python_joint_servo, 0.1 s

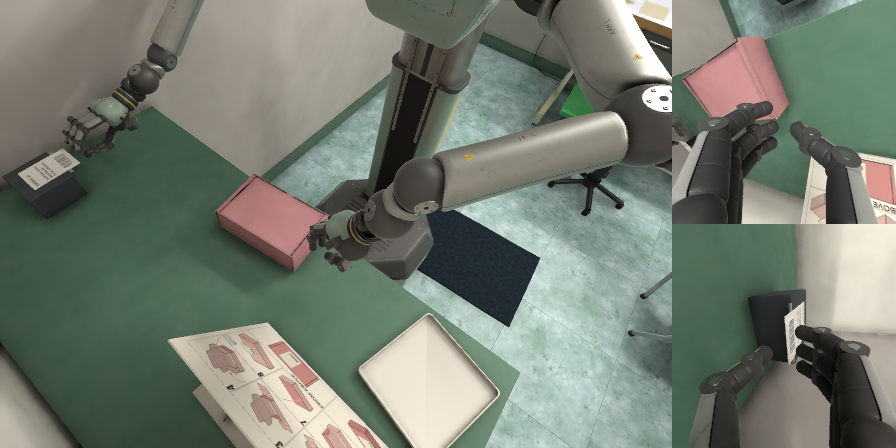R joints 49 58 -95 61 25 -1 91, 720 -523 863, 94 3 -35, 35 0 94, 26, tips 0 -22 145, 23 21 147, 0 21 147, -23 21 146. L joints 86 45 -104 93 -52 12 30, 567 155 922, 5 -43 -90, 34 85 -40, 12, tips 0 16 145, 23 -21 147, 0 -14 147, -23 -14 147. Torso joints 796. Base. Camera 867 364 1577, -46 -30 -84, -63 78 7
right.servo_j([0.858, 1.018, -1.664, 1.061, 0.444, -0.023, 1.595])
right.gripper.move(0.026)
right.move_thumb(0.000, -0.022, 0.145)
right.move_index(0.023, 0.021, 0.147)
right.move_middle(0.000, 0.021, 0.147)
right.move_ring(-0.023, 0.021, 0.146)
left.servo_j([1.508, 0.792, -1.814, 1.624, -0.913, 0.204, 0.521])
left.gripper.move(0.012)
left.move_thumb(0.000, 0.016, 0.145)
left.move_index(0.023, -0.021, 0.147)
left.move_middle(0.000, -0.014, 0.147)
left.move_ring(-0.023, -0.014, 0.147)
torso.move(0.796)
base.move(0.000, 0.000, 0.000)

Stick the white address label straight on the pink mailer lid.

right.servo_j([0.862, 0.999, -1.659, 1.030, 0.434, -0.012, 1.599])
right.move_thumb(0.000, -0.023, 0.145)
right.move_ring(-0.023, 0.021, 0.147)
left.servo_j([1.516, 0.783, -1.822, 1.626, -0.912, 0.198, 0.475])
left.gripper.move(0.002)
left.move_thumb(0.000, 0.011, 0.143)
left.move_index(0.023, -0.017, 0.146)
left.move_middle(0.000, -0.012, 0.146)
left.move_ring(-0.023, -0.012, 0.146)
